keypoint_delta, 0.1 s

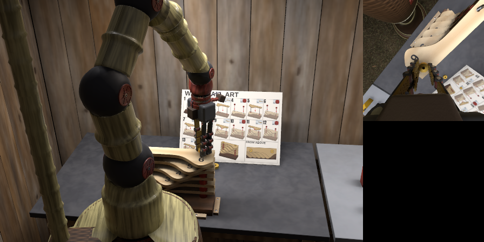R 38 779 1271, 0 100 -1, -58 0 82, 26. Camera 1015, -2 47 88, 100 4 0

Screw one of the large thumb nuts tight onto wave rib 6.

R500499500490501504510501497
